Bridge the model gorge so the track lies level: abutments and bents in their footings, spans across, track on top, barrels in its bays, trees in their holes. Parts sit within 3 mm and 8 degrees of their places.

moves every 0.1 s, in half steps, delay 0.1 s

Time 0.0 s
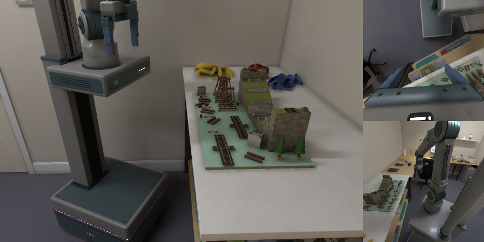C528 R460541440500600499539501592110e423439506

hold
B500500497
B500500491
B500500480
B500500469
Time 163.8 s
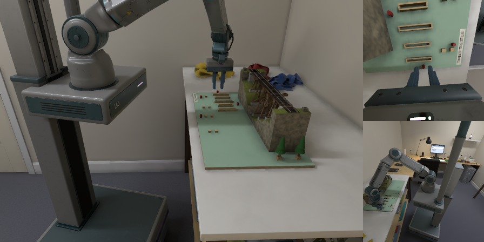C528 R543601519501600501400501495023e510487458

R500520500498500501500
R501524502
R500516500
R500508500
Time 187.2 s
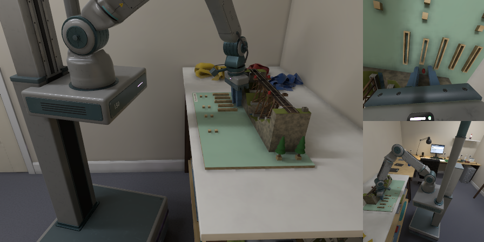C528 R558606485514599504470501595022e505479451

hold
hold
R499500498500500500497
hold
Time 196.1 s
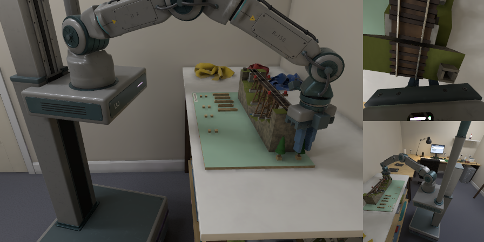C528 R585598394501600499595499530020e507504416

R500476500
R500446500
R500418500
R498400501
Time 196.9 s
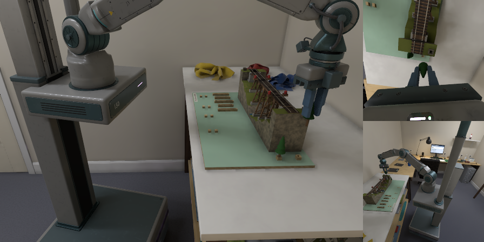C528 R585567397501600499595499530020e502490420

R515452563e501480527
R512484550
R505504525
R499510506
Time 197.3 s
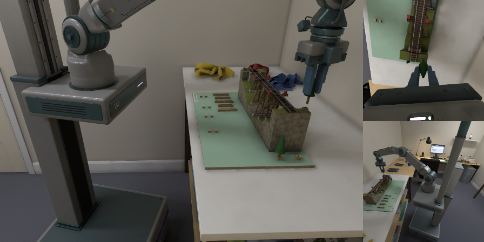C528 R588562406501600499595500530020e503487425

R501504502500500500500
hold
R500500500
hold
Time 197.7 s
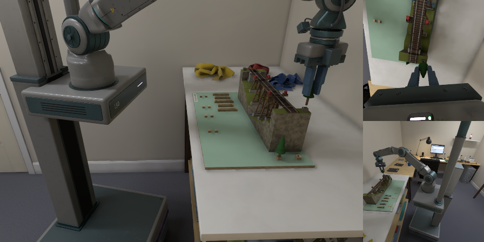C528 R588562406501600499595500530020e503487425

R500502500
R500504500
R500510500
R498514501
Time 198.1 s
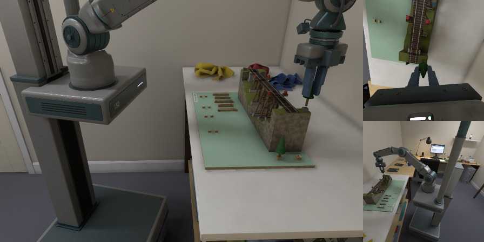C528 R588563406501600499595500530020e503488425

R498518501
R500518500
R500512500
R500506500
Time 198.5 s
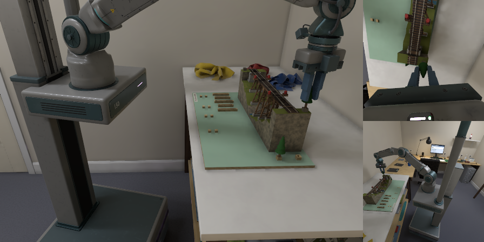C528 R588567406501600499595500530020e503489424

hold
hold
R500500500500500500515
hold
hold
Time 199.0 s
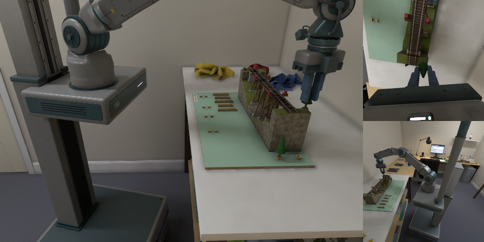C528 R588567406501600499595500530034e503489424

hold
hold
hold
hold
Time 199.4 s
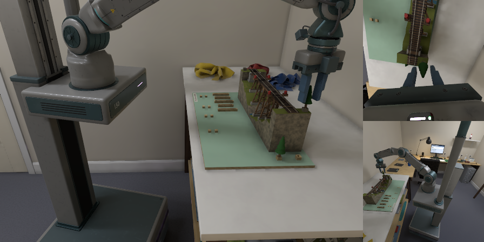C528 R588567407501600499595500530035e503489424

R500490500
R500474500
R500446500
R497426500
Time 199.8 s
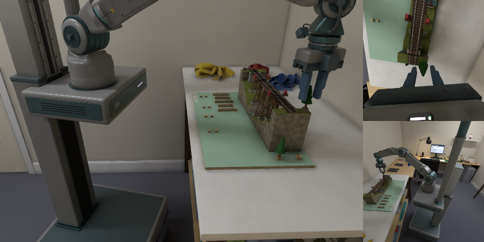C528 R588564406501600499595500530035e503487425

R492430493500504500500
R480452485504508502500
R456488468511520504500
R434524453517530505500
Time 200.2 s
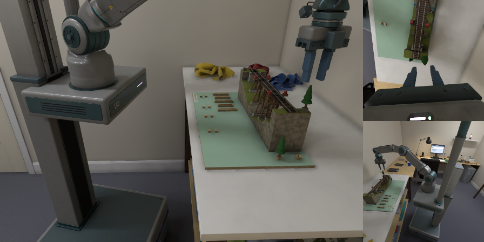C528 R585551405500600501596500527035e499482424

R429558447517532502500
R441582455516528500500
R464594475508516501500e487516459
R484596490504506502500
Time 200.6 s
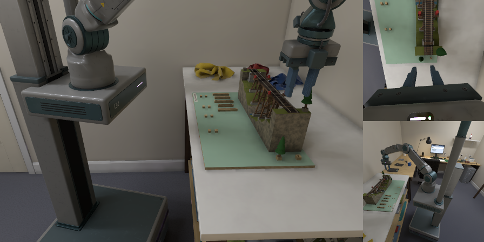C528 R572564395500599512600499506035e492481414

R497592500
R498586501
R500562500
R500536500
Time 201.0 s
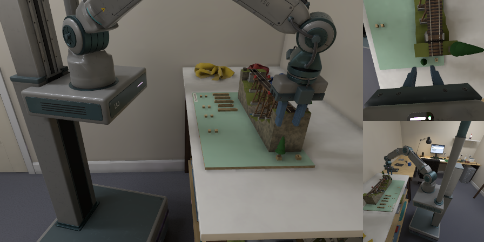C528 R571583395499599513600500505035e496488411

R500514500
hold
hold
hold
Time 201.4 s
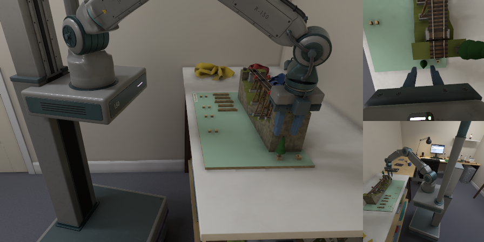C528 R571586395500599513600500505035e496489411

R500504500
R500512500
R500528500492500499500
R500540500484500500500
R500546500480500498500
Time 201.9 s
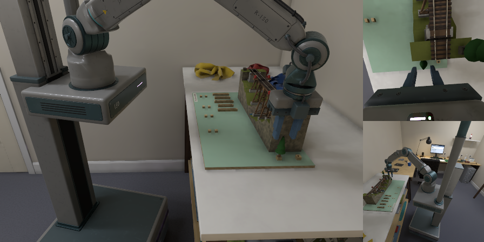C528 R571591394500600508600500505035e498490413

R500546500480500498500
R499534498
R500522500
hold
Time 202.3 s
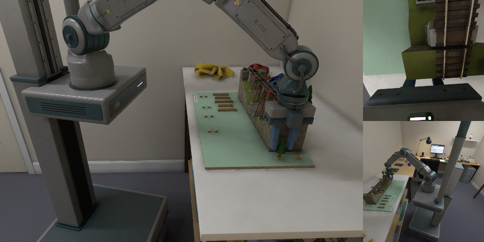C528 R571598394501600499600499505035e501491416

hold
hold
R500500500500500500481
hold
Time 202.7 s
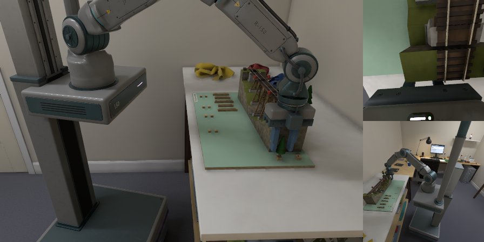C528 R571598394501600499600499505021e501491416

hold
hold
R498500501500500500493
R498500501500500500504
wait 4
R500490500
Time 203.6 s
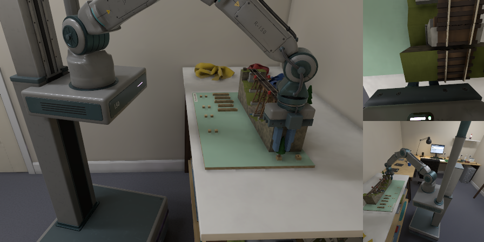C528 R571598394501600499600499505020e501491416

R500476500
R500446500
R500418500
R500400500
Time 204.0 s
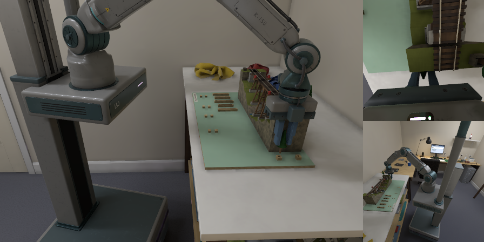C528 R571589394501600499600499505020e498486418

R498396501e472452510
R500396510e472454513
R500398523e475456520
R498418558e479454535
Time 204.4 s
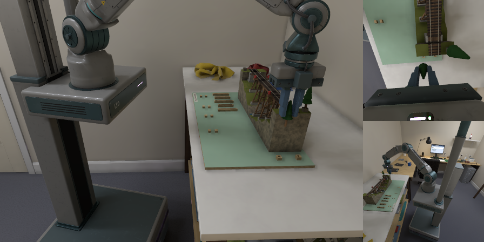C528 R571567396501600499600499505020e492476421

R497444592e482456548
R495472617e488460556
R495490627e492468558
R493498629e497474557
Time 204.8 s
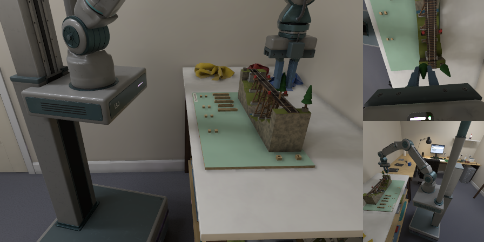C528 R570560419501600499600499505020e489467431

R492500630e498478555
R493500632500502500500e500482554
R493502632
R495500630
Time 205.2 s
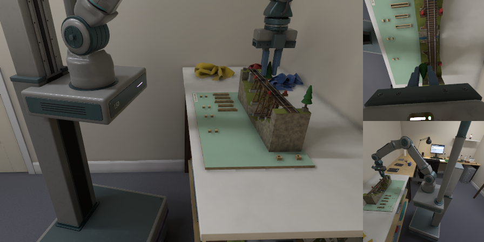C528 R569560445501600499600499504020e489463443

R495500630
R493500632
R493500632
R493498632
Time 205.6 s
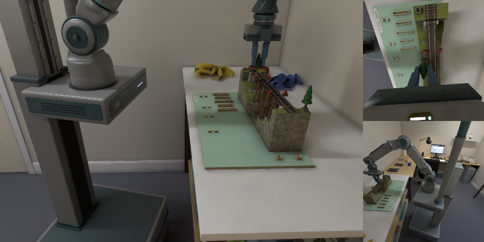C528 R568560473501600499600499504020e490463455

R493500629e513512551
R494506620503498500500
R496512606
R498514574
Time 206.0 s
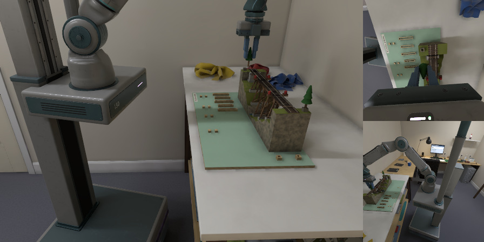C528 R567561497501600500600499505020e493466466

R497514541
R500508513
hold
hold
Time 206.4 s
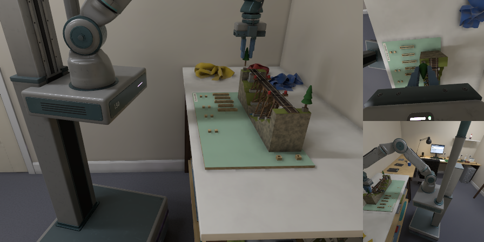C528 R566563503501600500600499505020e494467468

hold
R499502498
R499504498499500498500
R499510498
R500514500
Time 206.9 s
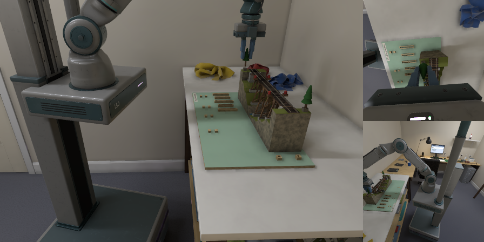C528 R566564503501600500600499505020e494467469

R500518500
R500516500
R500510500
hold
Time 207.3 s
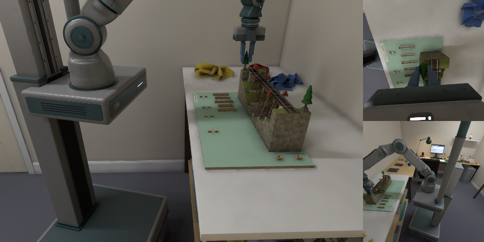C528 R566567503501600500600499505020e495468469

hold
hold
R500500500500500500515
hold
hold
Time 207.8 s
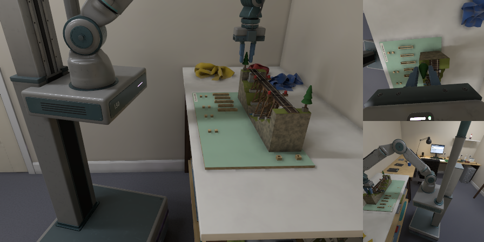C528 R566567503501600500600499505035e495468469

hold
hold
hold
R500490500
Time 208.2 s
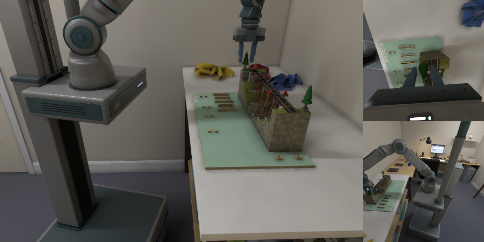C528 R566567503501600500600499505035e495468469

R499476498
R499446498
R495420497
R473402489
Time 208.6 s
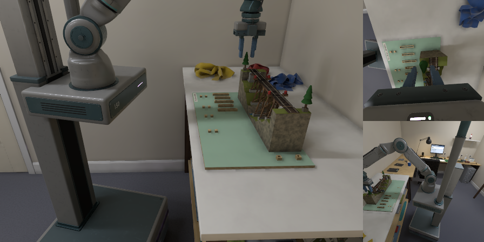C528 R566557503502600500600498505035e491464468

R448402477501500502524
R430418467
R425444465
R443474474
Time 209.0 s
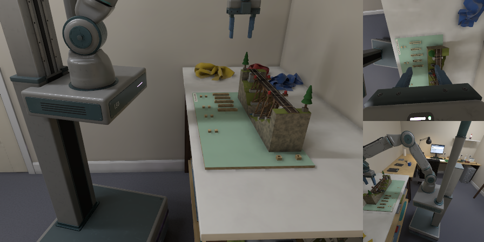C528 R553541497501600500600498505059e476453464

R467492488
R489500496
hold
hold
